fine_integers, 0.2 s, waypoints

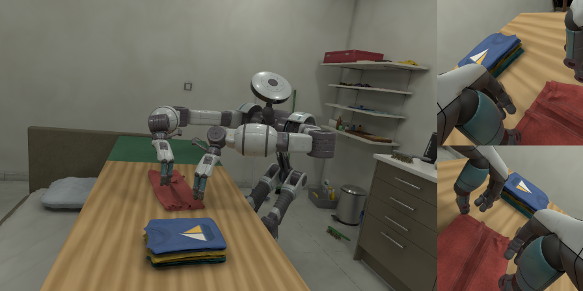R 934 10 92, -1 -1 -100, 48 88 -1, 28, tips 21 34 154, 30 82 154, 6 82 154. L 872 163 67, 2 -6 -100, -82 -57 2, 28, tips 21 -34 153, 29 -82 155, 6 -82 154. Base. Camera 1723 972 551, -74 -64 -22, -67 74 11
93391,1028,9170,-7769,-30358,190,2814,2149,3353,15357,2992,8181,15434,593,8233,15434,87186,16343,6721,27390,-14344,721,2776,2145,-3386,15295,2948,-8173,15492,587,-8231,15415,0,0,0

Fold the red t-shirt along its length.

96203,7167,8004,-5595,-30965,283,2824,2137,3298,15326,2989,8204,15439,594,8245,15372,86653,16649,4474,27643,-13867,734,2804,2157,-3347,15303,2950,-8243,15525,585,-8186,15386,39,2,0
